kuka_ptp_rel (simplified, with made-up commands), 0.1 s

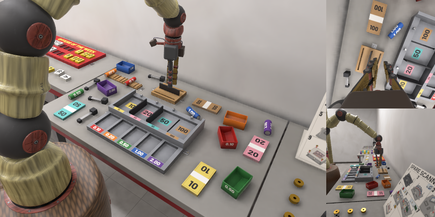R joints -24 19 24 84 -1 52 69, 600 246 98, 2 -1 -100, -70 -72 -1, 20. Torso joints 187. Base. Camera 92 -507 630, 43 68 -60, 86 -51 4

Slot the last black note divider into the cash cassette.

PTP_REL {A1 -0.68, A2 2.07, A3 -0.46, A4 -2.10, A5 0.23, A6 0.61, A7 6.62}
GRIP(20.0)
